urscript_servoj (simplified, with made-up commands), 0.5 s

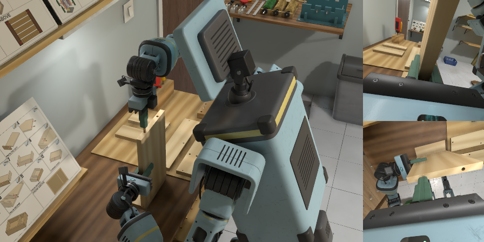R joints 141 1 -86 85 -63 95 -93, 393 76 362, 1 0 -100, 0 -100 0, 0. L joints 31 26 -15 116 -70 67 -65, 391 72 175, 0 -100 1, -100 0 0, 18. Torso joints 437. Base. Camera -205 1207 1281, 31 -75 -58, -92 -38 0
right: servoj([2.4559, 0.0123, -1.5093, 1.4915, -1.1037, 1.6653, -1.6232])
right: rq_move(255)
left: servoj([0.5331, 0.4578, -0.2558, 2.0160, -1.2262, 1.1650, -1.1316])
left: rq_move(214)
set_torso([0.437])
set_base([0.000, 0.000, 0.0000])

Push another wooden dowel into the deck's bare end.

right: servoj([2.4150, 0.0158, -1.5373, 1.5299, -1.1396, 1.6260, -1.6068])
right: rq_move(254)
left: servoj([0.5303, 0.4545, -0.2508, 2.0022, -1.2147, 1.1705, -1.1432])
left: rq_move(255)
